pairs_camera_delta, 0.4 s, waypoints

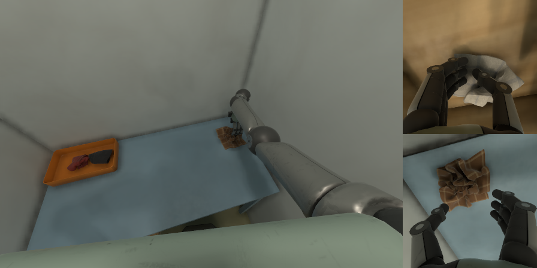R 207 -44 925, -1 62 78, 15 77 -62, 83, tips 0 -51 145, 23 50 147, 0 49 147, -23 50 146. L -318 644 695, 0 57 82, 0 -82 57, 8, tips 0 13 145, 23 -12 147, 0 -12 147, -23 -12 147. Base. Head -6 53. Camera 1649, 0 -60 -80

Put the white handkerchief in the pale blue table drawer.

R: position x=+0 y=+0 z=+1 rotation rx=+0.3 ry=+0.0 rz=+0.1 grip=+1 thumb thumb_x=+0 thumb_y=+0 thumb_z=+0 index index_x=+0 index_y=+0 index_z=+0 middle middle_x=+0 middle_y=+0 middle_z=+0 ring ring_x=+0 ring_y=+0 ring_z=+0 | L: position x=+1 y=+1 z=+2 rotation rx=+0.0 ry=+0.3 rz=-0.2 grip=+7 thumb thumb_x=+0 thumb_y=+4 thumb_z=+0 index index_x=+0 index_y=-3 index_z=+0 middle middle_x=+0 middle_y=-3 middle_z=+0 ring ring_x=+0 ring_y=-3 ring_z=+0 | base forward=-1 left=+0 turn_left=+0.0 | head pan=+0.3 tilt=+0.2
